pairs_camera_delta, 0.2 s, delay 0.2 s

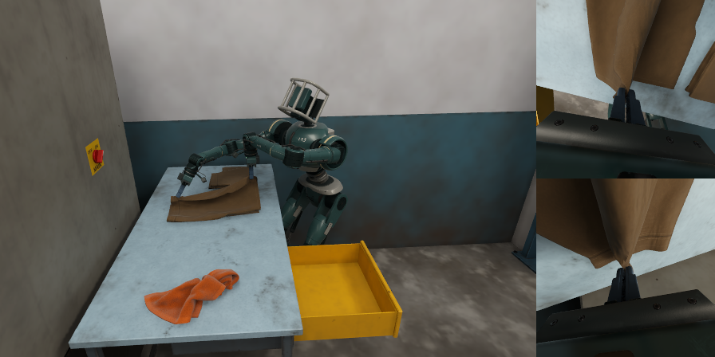R -476 89 1781, -45 89 0, 27 14 -95, 3. L -89 -12 1781, 1 91 41, -13 -41 90, 5. Base. Camera 1686, -1 -91 -41

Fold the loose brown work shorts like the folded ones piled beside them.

R: position x=-2 y=+5 z=+8 rotation rx=-2.1 ry=+0.7 rz=-0.8 grip=-3 | L: position x=-5 y=+8 z=+43 rotation rx=-1.8 ry=+0.0 rz=-0.2 grip=-5 | base forward=+0 left=+0 turn_left=+0.0
